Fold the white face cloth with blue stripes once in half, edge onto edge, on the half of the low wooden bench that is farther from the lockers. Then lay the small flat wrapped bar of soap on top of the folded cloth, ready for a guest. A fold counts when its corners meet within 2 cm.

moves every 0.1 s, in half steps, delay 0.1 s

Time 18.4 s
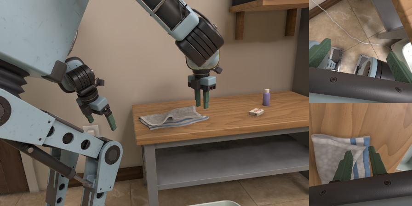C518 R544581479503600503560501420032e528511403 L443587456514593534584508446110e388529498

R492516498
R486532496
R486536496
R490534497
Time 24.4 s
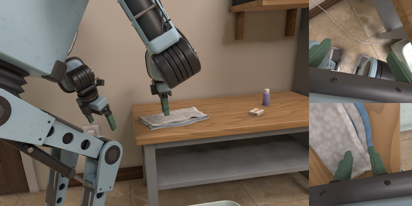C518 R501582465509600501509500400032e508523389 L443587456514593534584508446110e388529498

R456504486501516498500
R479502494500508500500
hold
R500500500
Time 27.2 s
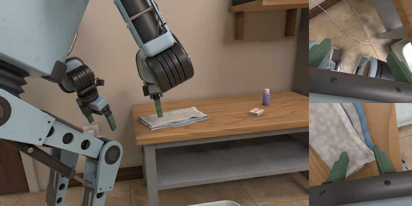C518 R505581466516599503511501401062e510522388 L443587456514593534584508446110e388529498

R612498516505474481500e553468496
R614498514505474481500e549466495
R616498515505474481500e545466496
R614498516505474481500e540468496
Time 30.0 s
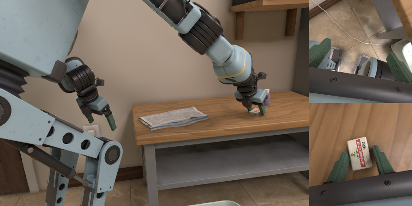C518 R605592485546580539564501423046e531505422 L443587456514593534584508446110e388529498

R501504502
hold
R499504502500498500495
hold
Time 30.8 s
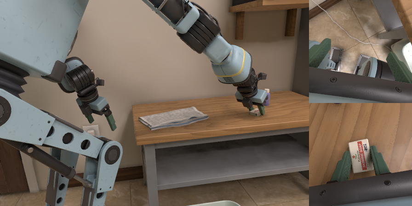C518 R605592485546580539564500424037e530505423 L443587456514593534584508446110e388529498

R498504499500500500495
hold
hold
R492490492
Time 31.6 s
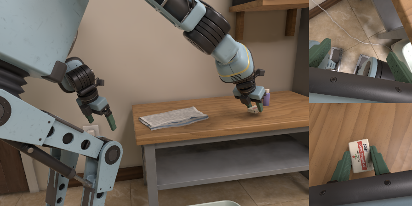C518 R599585482546580539564500423037e534504406 L443587456514593534584508446110e388529498

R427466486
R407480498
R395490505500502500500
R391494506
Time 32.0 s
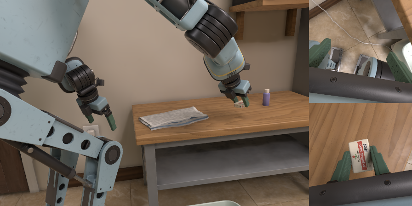C518 R580580480546580538564500423037e531506392 L443587456514593534584508446110e388529498

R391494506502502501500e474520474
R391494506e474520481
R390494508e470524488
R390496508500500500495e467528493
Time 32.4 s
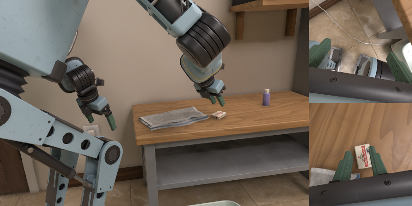C518 R556579481547580538563500423032e525511387 L443587456514593534584508446110e388529498

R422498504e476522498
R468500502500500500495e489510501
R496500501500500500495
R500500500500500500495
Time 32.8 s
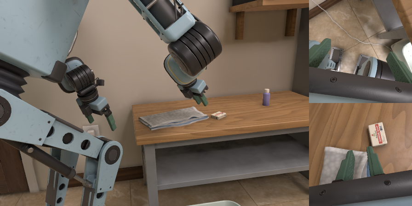C518 R546578482547580538563500422022e522514387 L443587456514593534584508446110e388529498

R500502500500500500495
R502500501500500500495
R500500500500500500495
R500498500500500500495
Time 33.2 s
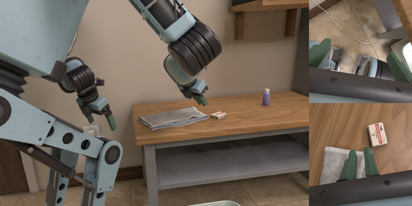C518 R546578482547580538563500422012e522514387 L443587456514593534584508446110e388529498

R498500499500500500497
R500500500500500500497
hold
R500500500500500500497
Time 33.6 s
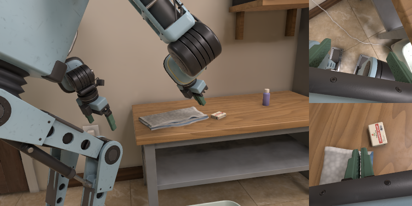C518 R546578482547580538563500422004e522514387 L443587456514593534584508446110e388529498

R508504500497500503540
R521510498491498512540
R534516497485498519540
R542518497482498522540
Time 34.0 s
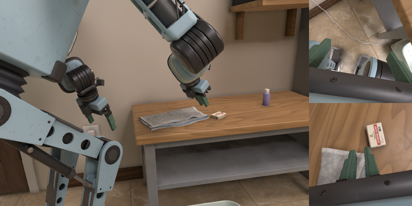C518 R550580482540585533564500423030e525512389 L443587456514593534584508446110e388529498

R545520496479498523532
R547520496479498523500
R540516498482498522500
R532512498485498519500
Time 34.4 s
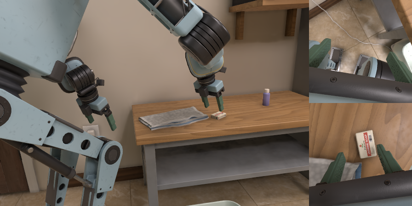C518 R560584481524595521565500424062e530508398 L443587456514593534584508446110e388529498

R521508498488498513500
hold
hold
hold
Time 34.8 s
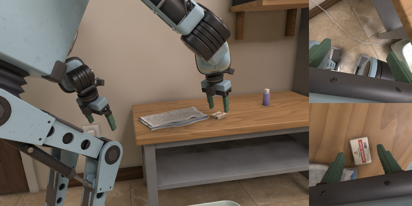C518 R562585481518597516565500424062e531508402 L443587456514593534584508446110e388529498

R500502500
R500504500500500500494
R501512502
R503522503500500500494
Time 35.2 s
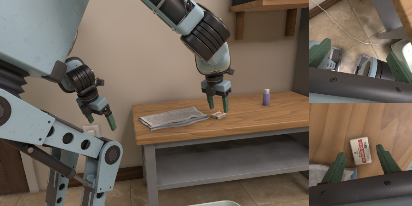C518 R562587481518597516565500424056e531508403 L443587456514593534584508446110e388529498

R505524504500500500494
R505522504500502500494
R503520505500500500496
R503518505
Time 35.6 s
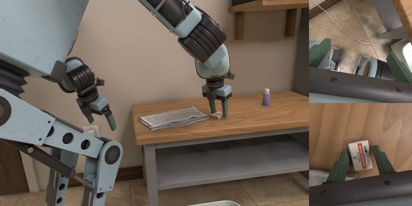C518 R563592482518597516565500424046e529510406 L443587456514593534584508446110e388529498

R504512501
hold
hold
R500500500501500498494
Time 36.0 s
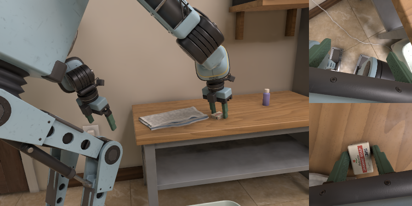C518 R564593482518597516565500424046e529510407 L443587456514593534584508446110e388529498

hold
R500500500500500500494
hold
R500500500500502500494
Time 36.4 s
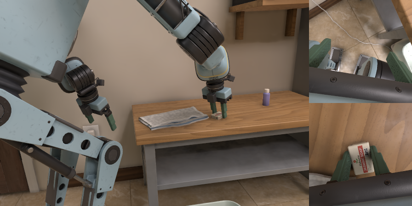C518 R564593482519597516565500424037e529510407 L443587456514593534584508446110e388529498

hold
R500500500500500500494
hold
hold
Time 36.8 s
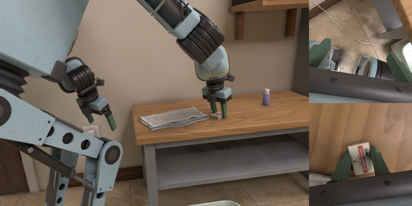C518 R564593482519597516565500424037e529510406 L443587456514593534584508446110e388529498

R495476496
R486450492
R470438490e519480460
R450442493
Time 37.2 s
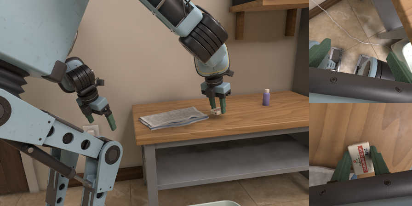C518 R560584481519597516565500424037e531508401 L443587456514593534584508446110e388529498

R423462500
R403484505
R395494507
R395496511
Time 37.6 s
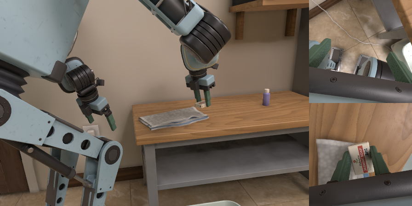C518 R541579481519597516565499424037e529510397 L443587456514593534584508446110e388529498

R395496511
R400496510e474524512
R419496509502500501500e478518511
R445498506
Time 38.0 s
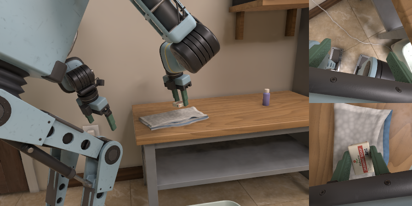C518 R520578483519597516565500424037e523515399 L443587456514593534584508446110e388529498

R472500503
R491500502
hold
hold
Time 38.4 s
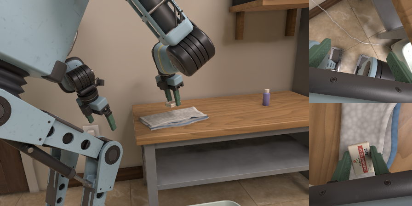C518 R516578484519597516565500424037e521516400 L443587456514593534584508446110e388529498

R502520501
R502540501
R498546499
R498540499
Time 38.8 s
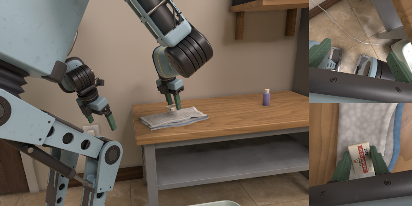C518 R516585484519597516565500424037e519518400 L443587456514593534584508446110e388529498

R500534500
R500526500
R500514500
R500504500500500500519
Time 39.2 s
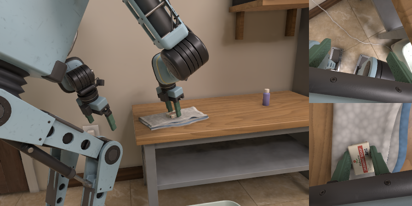C518 R516590484519597516565500424037e517519401 L443587456514593534584508446110e388529498

hold
hold
hold
hold
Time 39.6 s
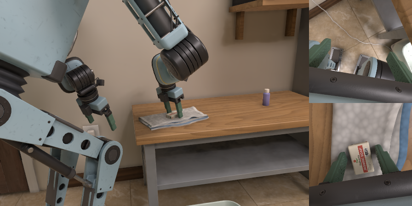C518 R516590484519597516565500424056e517519401 L443587456514593534584508446110e388529498

hold
R500498500
hold
R500496500
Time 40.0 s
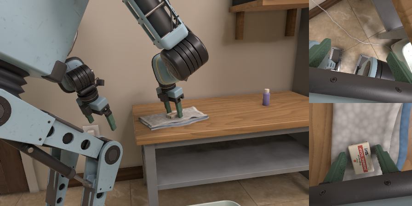C518 R516590484519597516565500424056e517519401 L443587456514593534584508446110e388529498

hold
hold
hold
R497484497
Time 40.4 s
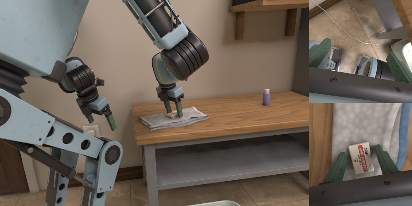C518 R516590484519597516565500424056e518519401 L443587456514593534584508446110e388529498

R493464494
R490450491e517488490
R490442491
R492434492
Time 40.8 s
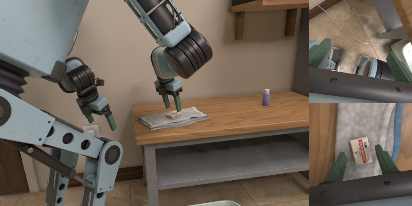C518 R514580482519597516565500424056e521517398 L443587456514593534584508446110e388530498

R492432492
R491442494
R493458494
R497478497
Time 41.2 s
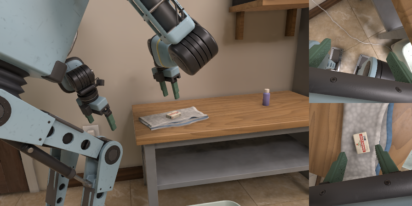C518 R512567481519597516565500424056e523515397 L443587456514593534584508446110e388529498

hold
hold
hold
hold
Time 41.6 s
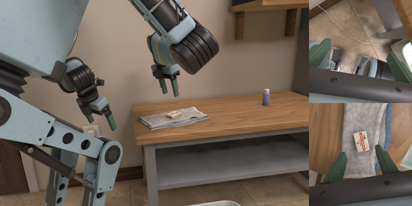C518 R512566481519597516565500424056e523515398 L443587456514593534584508446110e388529498

hold
hold
hold
hold
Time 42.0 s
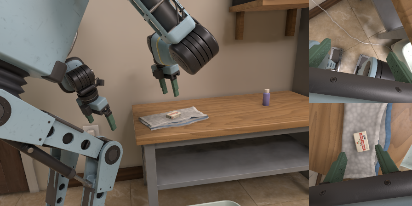C518 R512566481519597516565500424056e523515398 L443587456514593534584508446110e388529498

hold
hold
hold
hold
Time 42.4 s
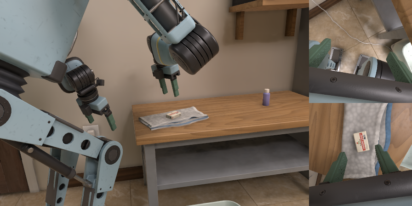C518 R512566481519597516565500424056e523515398 L443587456514593534584508446110e388529498

hold
hold
hold
hold
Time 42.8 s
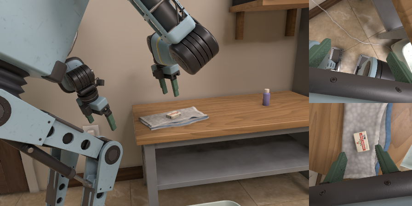C518 R512566481519597516565500424056e523515398 L443587456514593534584508446110e388529498

done
